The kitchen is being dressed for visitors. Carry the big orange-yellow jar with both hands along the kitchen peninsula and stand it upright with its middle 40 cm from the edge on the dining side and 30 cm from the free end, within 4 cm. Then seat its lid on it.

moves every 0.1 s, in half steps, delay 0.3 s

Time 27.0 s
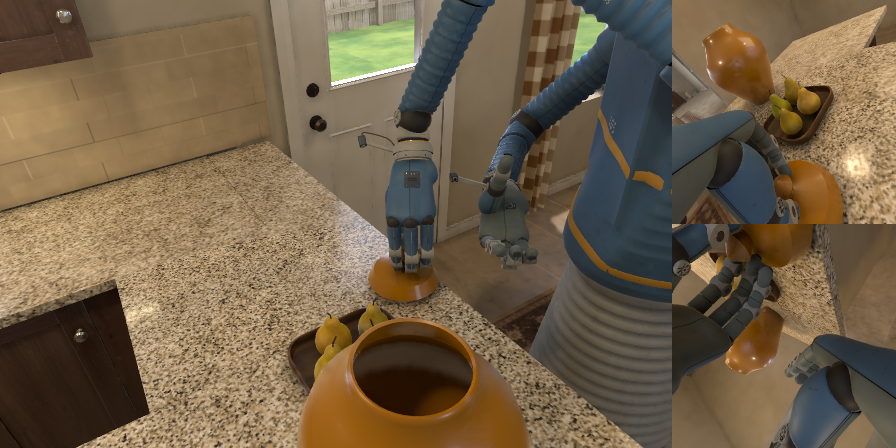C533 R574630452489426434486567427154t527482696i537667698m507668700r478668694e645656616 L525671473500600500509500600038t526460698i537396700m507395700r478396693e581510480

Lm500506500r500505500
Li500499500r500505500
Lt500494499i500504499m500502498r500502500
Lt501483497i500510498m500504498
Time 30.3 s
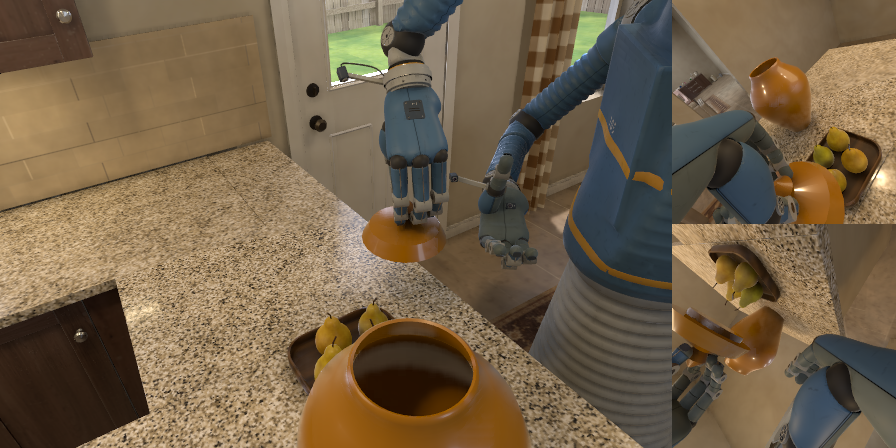C533 R574630452489426434486567427154t527482696i537667698m507668700r478668694e645655616 L522616441500600501487499599028t527455697i537400699m507401700r478407694e599476445

L494416387497482499500e488500429
L494420382497480499500e483504432
L493426380496480500500e477508435
L491430377497480502500e474512437
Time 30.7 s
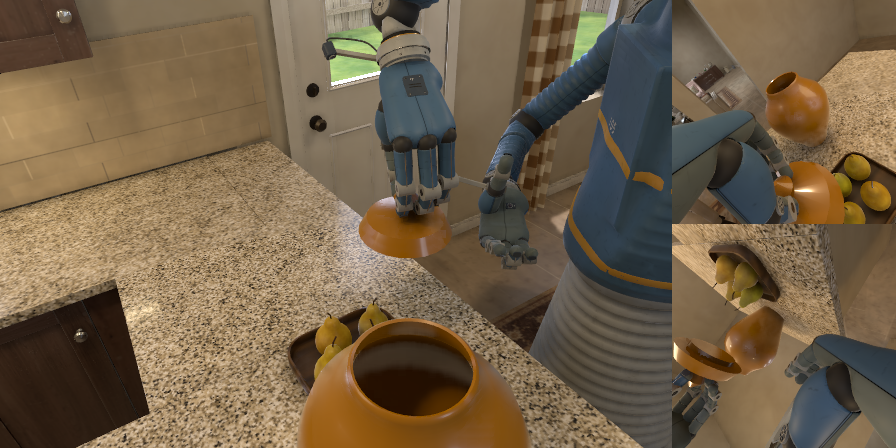C533 R574630452489426434486567427154t527482696i537667698m507668700r478668694e645656616 L520602422500600501477499597028t527455697i537400699m507401700r478407694e605471432

L493434376497478502500e468518438
L493438373497478502500e464522440
L493440373496478500500e458526441
L492444371496478500500e452530442
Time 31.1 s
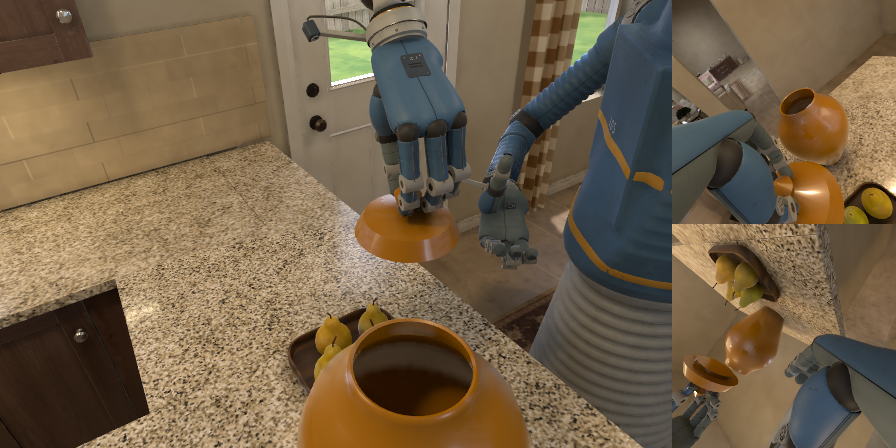C533 R574630452489426434486567427154t527482696i537667698m507668700r478668694e645655616 L519591404500600501467499594028t527455697i537400699m507401700r478407694e608469421

L491448370496478500500e447534442
L490452368497478502500e443538443
L492456367497478502500e437542441
L492462367497476502500e431548442
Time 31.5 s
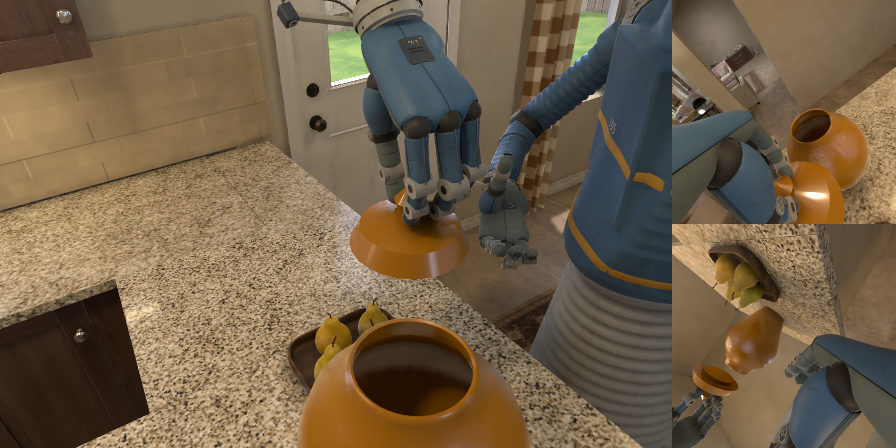C533 R574630452489426434486567427154t527482696i537667698m507668700r478668694e645656616 L517580380501600501453500589028t527455697i537400699m507401700r478407694e608470410

L493468369496476500500e425554443
L493480376497476502500e421560445
L493494389495478503500e419562449
L495510409495482503500e420564455
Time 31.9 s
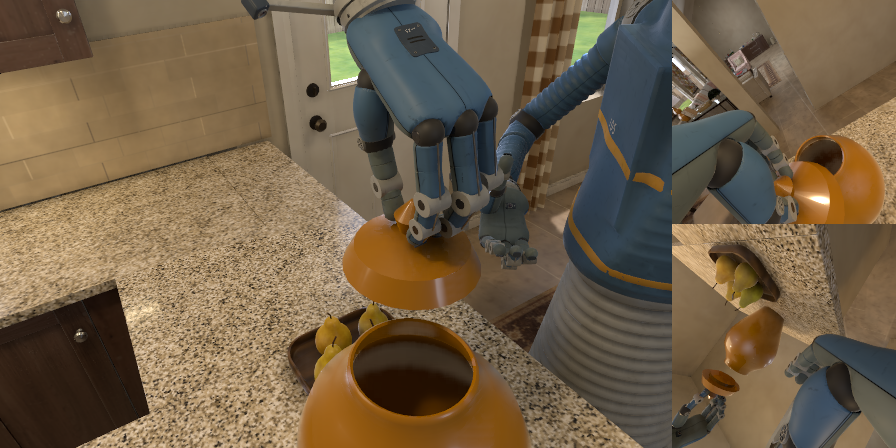C533 R574630452489426434486567427154t527482696i537667698m507668700r478668694e645655616 L515574357501600501442499581028t527455697i537400700m507401700r478407694e605473401

L498526430494484501500
L500534459
L502534478497492502500t501474493
L503524496
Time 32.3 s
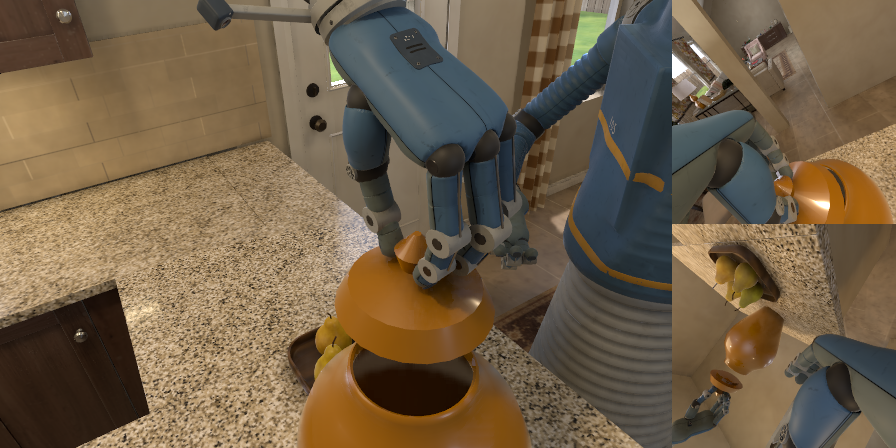C533 R573630452489426434486567427154t527482696i537667698m507668700r478668694e645656616 L513574341501600501433500574028t527455697i537400700m507401700r478407694e599479393

hold
hold
hold
hold
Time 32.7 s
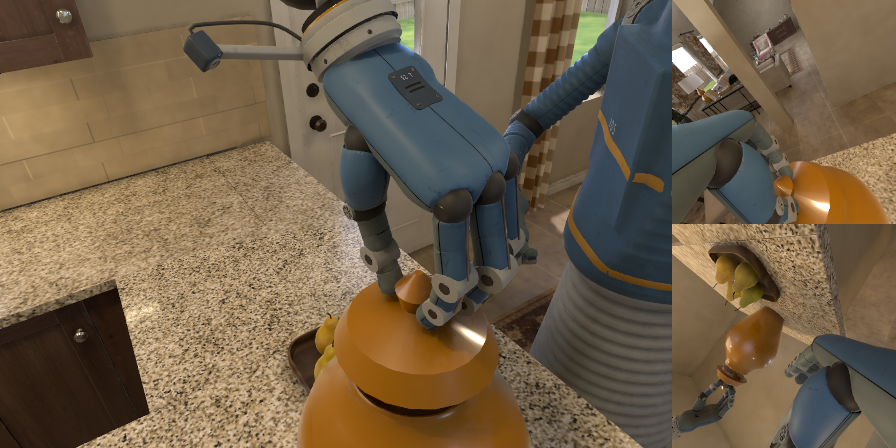C533 R573630452489426434486567427154t527482696i537667698m507668700r478668694e645656616 L513580336500600500430500571028t527455697i537400699m507401700r478407694e597481392

hold
L499508503497500499500
L495518503496500500500
L495524503
L499524503
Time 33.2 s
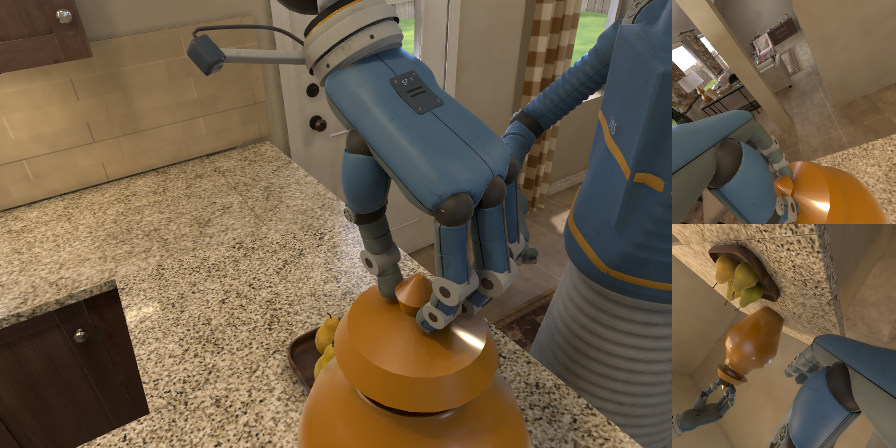C533 R574630452489426434486567427154t527482696i537667698m507668700r478668694e645656616 L513580336500600499430500571028t527455697i537400699m507401700r478407694e597481393

L501520502
L505518502e451542482
L506518503
L505520504
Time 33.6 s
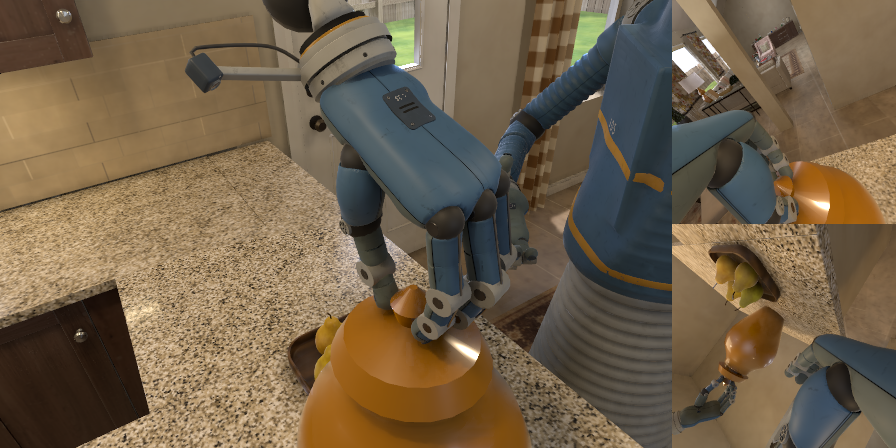C533 R573630452489426434486567427154t527482696i537667698m507668700r478668694e645656616 L512585336500600497430502571028t527455697i537400699m507401700r478407694e594482394

L503520505
L500520504
hold
Lt503474492
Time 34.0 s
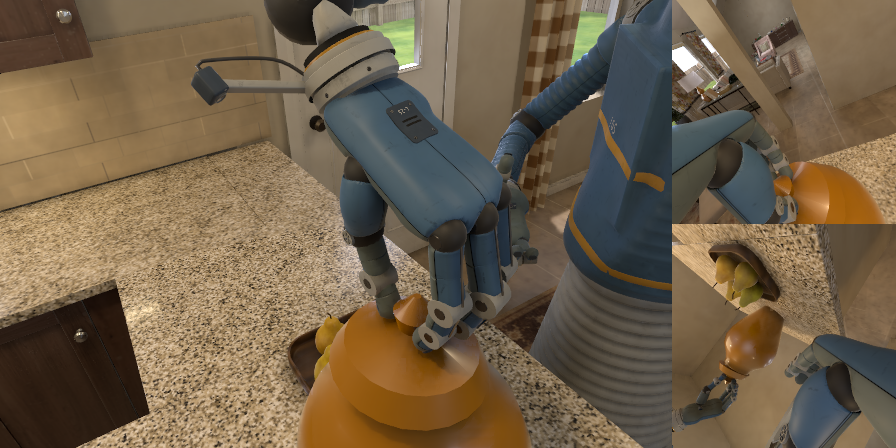C533 R574629452489425434486567427154t527482696i537667698m507668700r478668694e645656616 L512586336499600497430501571027t526454697i537401699m507401700r478407694e594482392

hold
hold
L502506503
L505490504
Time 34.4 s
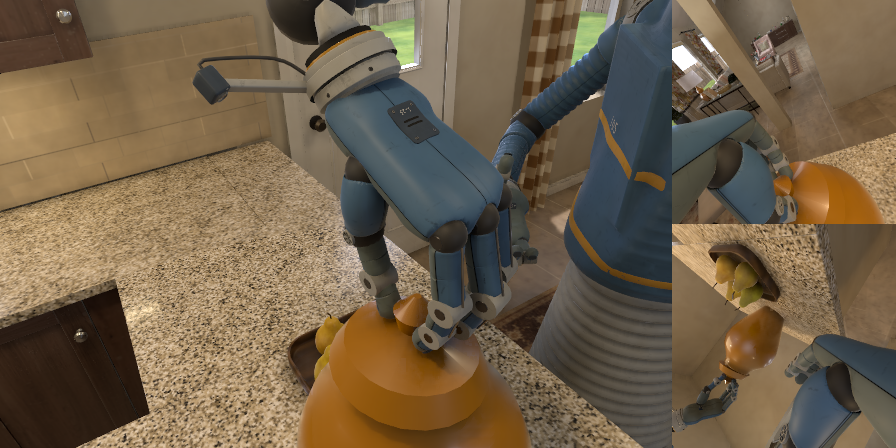C533 R574630452489425434486567427154t527482696i537667698m507668700r478668694e645656616 L512586336499600498430501571027t526454697i537401699m507400700r478407694e594482392

L506476506
L507464505
L510464506
hold
L507488505
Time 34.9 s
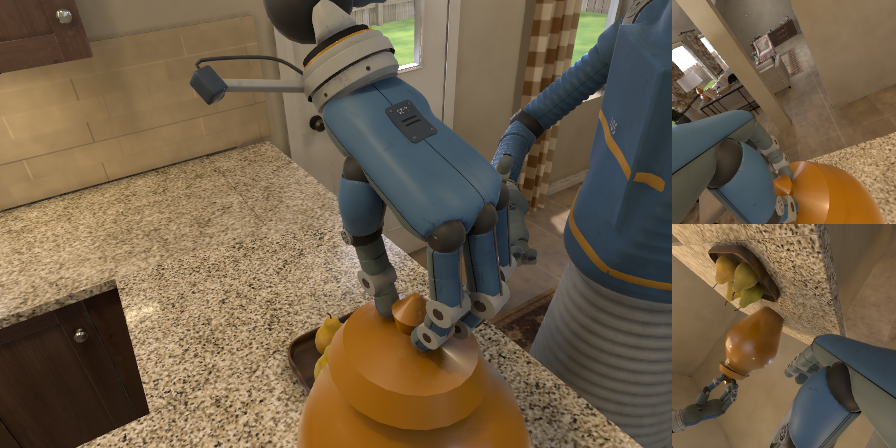C533 R573630452489426434486567427154t527482696i537667698m507668700r478668694e645656616 L512585336500600498430501571027t527454697i537401699m507401700r478407694e595482393

Le452540483
hold
hold
hold
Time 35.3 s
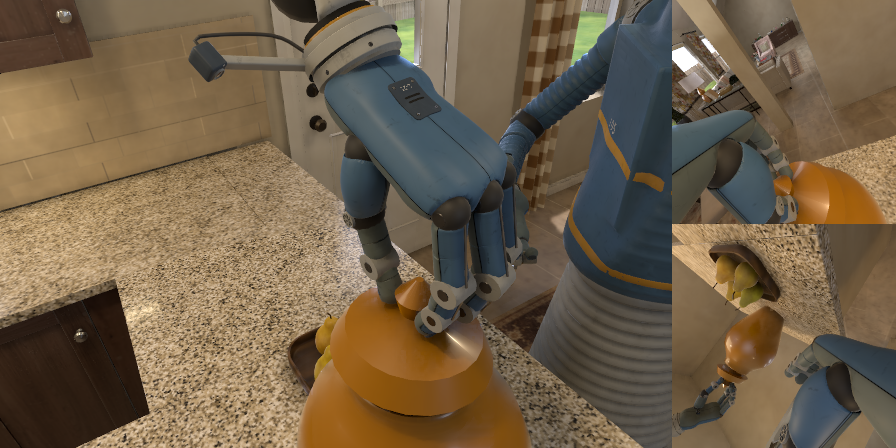C533 R574630452489426434486567427154t527482696i537667698m507668700r478668694e645656616 L513581336500600498430501571027t527454697i537401699m507401700r478407694e596481394

L500502504501500490500
L497506504502500483500
L495516503502500483500
L497522502
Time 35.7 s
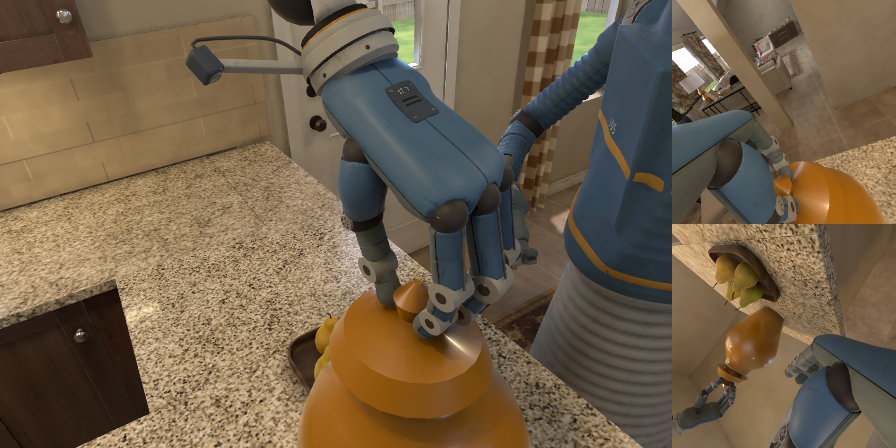C533 R574630452489426434486567427154t527482696i537667698m507668700r478668694e645656616 L512581336500600498429502571027t527454697i537401699m507401700r478407694e595481393

L503522501
L508518502
L509516504
L505516504
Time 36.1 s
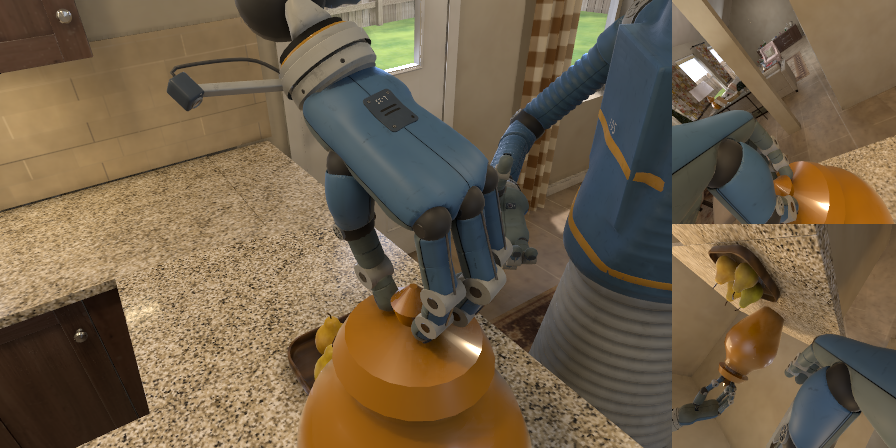C533 R573630452489426434486567427154t527482696i537667698m507668700r478668694e645655616 L511585336509600499430507571027t527454697i537401699m507401700r478407694e589486393

L500514504
L499512503
hold
hold
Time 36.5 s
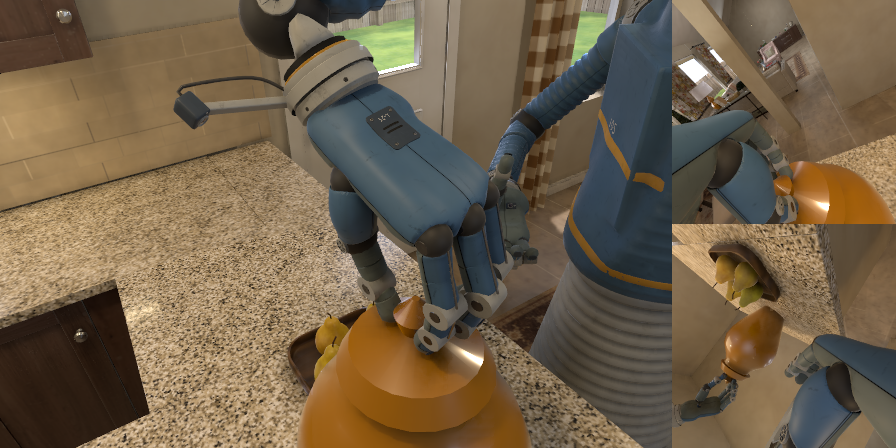C533 R574629452489426434486567427154t527482696i537667698m507668700r478668694e645656616 L512588336508600498430507571027t527454697i537401699m507401700r478407694e588486393

L504510503t501480495i499512497m501509497
Lt500493499i500504499m500503499
Lt500501500i500499500m500499500r500499500
Lt500502500i500498500m500498500r500497500
Lt500503500i500497500m500497500r500496500
Lt500504500i500496500m500496500r500495500
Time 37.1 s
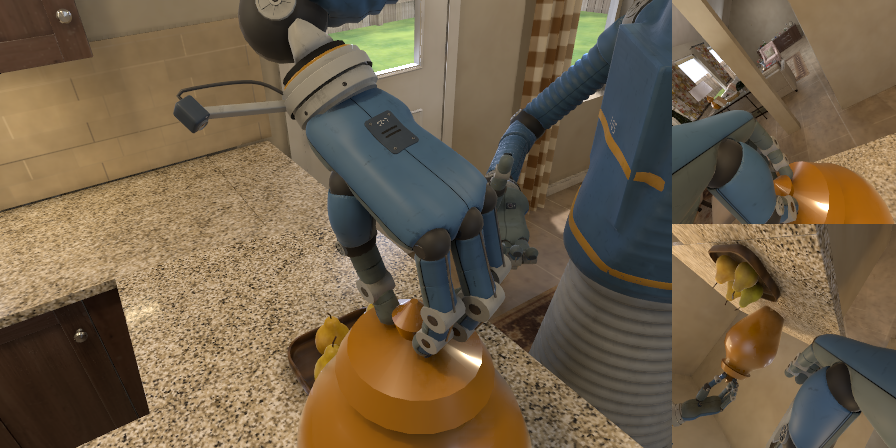C533 R574630452489425434486567427154t527482696i537667698m507668700r478668694e645656616 L512588336508600499430507571030t527455697i538399700m507399700r478407694e588487393

Lt500507501i500493500m500490500r500487500
Lt500507501m501490500r500487500
Lt500507501
Li499499500m500500499
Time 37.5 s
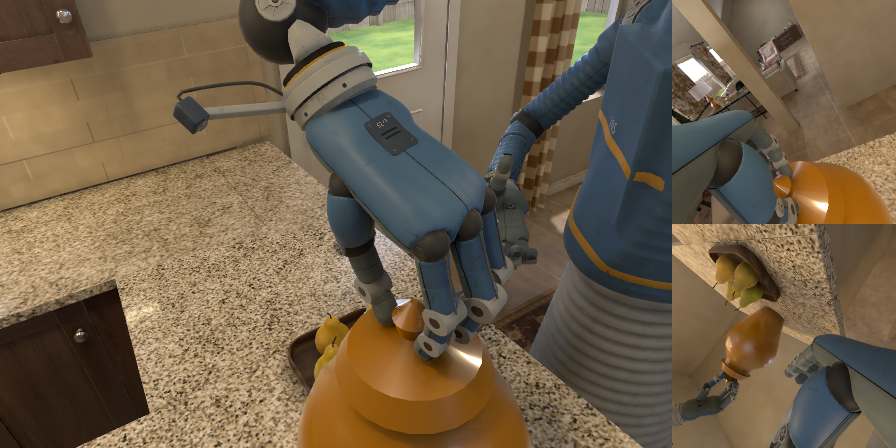C533 R574630452489426434486567427154t527482696i537667698m507668700r478668694e645656616 L512588336508600499430507571037t526458697i538395700m506395700r478400693e588487393

L505502504t501509501i499495500m500498500r500494500
L505496504t501518500i500487500m500489500r500487500
L505486504t501519500i500487500r500487500
L505466504t500508500e464536488
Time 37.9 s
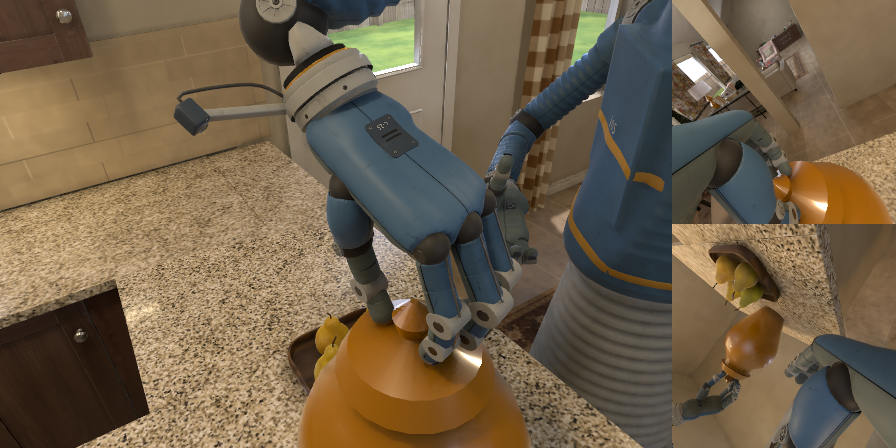C533 R574630452489426434486567427154t527482696i537667698m507668700r478668694e645655616 L512589336508600499430506571053t527468698i537389700m507388700r478388694e588487393

L507448505t499496500
L510430506t499492500
L518418511
L533412523
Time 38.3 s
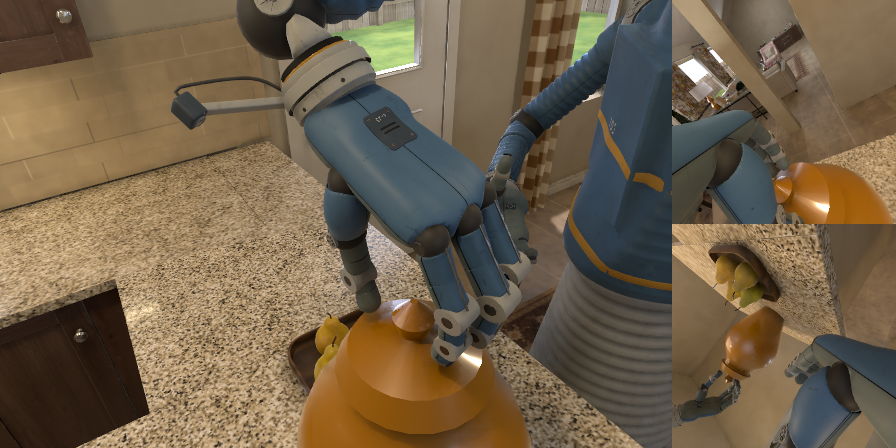C533 R573630452489426434486567427154t527482696i537667698m507668700r478668694e645656616 L512585336509600498430507571076t527479698i537377700m507377700r478377694e589486393

L553416534t500499500
L570428543e518480531
L580444549e515476556
L575462548e502484565
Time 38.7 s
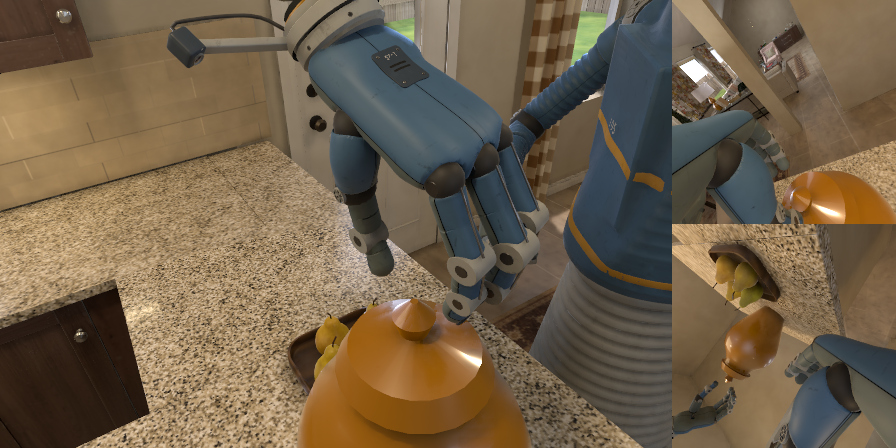C533 R573630452489425434486567427154t527482696i537667698m507668700r478668694e645656616 L517569339508600499430507571070t526474698i537377700m507377700r478376694e596480396

L561474539501500497500e490494552
L540488526e472512525
hold
hold
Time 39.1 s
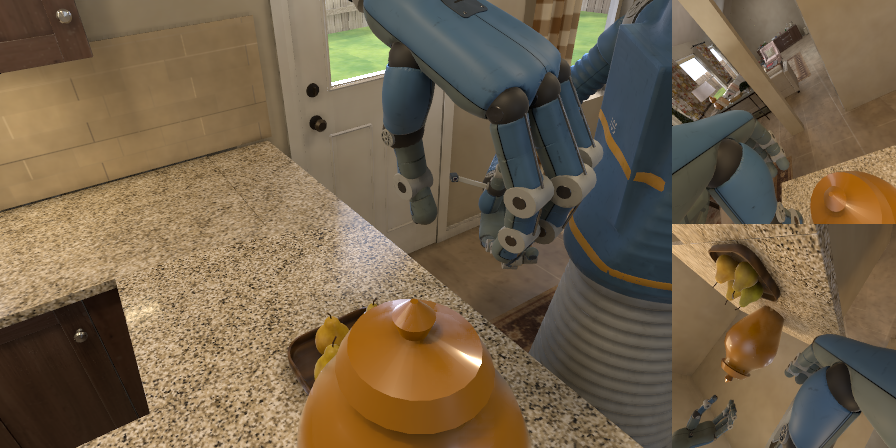C533 R574629452489425434486567427154t527482696i537667698m507668700r478668694e645656616 L529563347507600499430506571070t526473698i537377700m507377700r478376694e607471407

hold
L505500504
hold
hold
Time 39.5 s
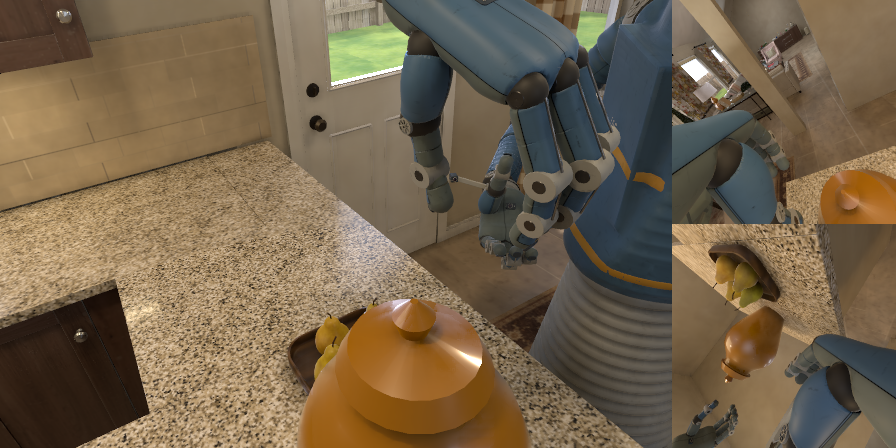C533 R573630452489426434486567427154t527482696i537667698m507668700r478668694e645656616 L530563347508600499430507571070t526473698i537377700m507377700r478376694e608470409

L505498504
L503498505
L503498505
hold
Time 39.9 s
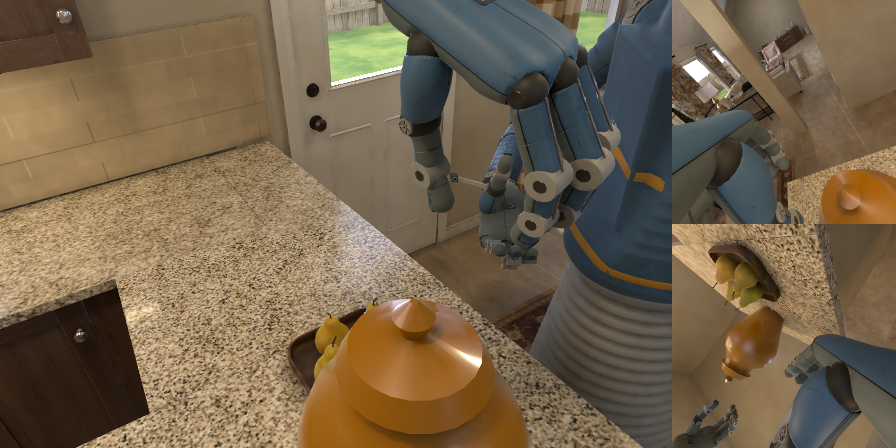C533 R574630452489426434486567427154t527482696i537667698m507668700r478668694e645656616 L530562347509600499430507571070t526473698i537377700m507377700r478376694e608470409

hold
hold
hold
hold
hold
